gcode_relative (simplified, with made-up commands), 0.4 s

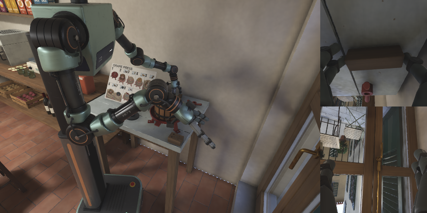R 555 -262 325, 78 -5 -62, 0 100 -8, 126, tips 0 -75 146, 12 74 147, -12 74 147. L 492 539 27, 24 -11 -96, 49 87 3, 95, tips 0 55 145, 12 -62 147, -12 -52 147. Base. Camera 405 -754 730, -4 85 -53, 100 6 2

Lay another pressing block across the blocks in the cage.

T2 G91 G1 X-0.2 Y0.5 Z4.5 A0.0 B0.0 C0.0 S80.0
